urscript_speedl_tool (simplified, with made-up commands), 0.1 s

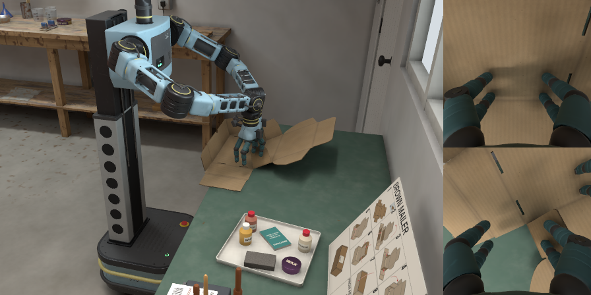R 111 793 1472, 0 100 0, 69 0 73, 81, tips 19 -49 131, 19 48 131, -19 48 131, -19 -49 131. L 145 841 1658, 3 100 -1, 29 0 96, 75, tips 19 45 131, 19 -46 132, -19 -45 131, -19 45 131. Base. Camera 1619, 0 46 89, 100 -1 0

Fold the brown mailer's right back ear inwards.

right: speedl(in_tool([-0.078, -0.159, 0.011, 0.00, -0.01, 0.53]), a=5)
right: rq_move(68)
right: set_thumb([0.000, 0.000, 0.000])
right: set_index([0.000, 0.000, 0.000])
right: set_middle([0.000, 0.000, 0.000])
right: set_ring([0.000, 0.000, 0.000])
left: speedl(in_tool([0.001, -0.004, -0.001, 0.00, 0.00, 0.00]), a=5)
left: rq_move(93)
left: set_thumb([0.000, 0.000, 0.000])
left: set_index([0.000, 0.000, 0.000])
left: set_middle([0.000, 0.000, 0.000])
left: set_ring([0.000, 0.000, 0.000])
set_base([0.000, 0.000, 0.00])
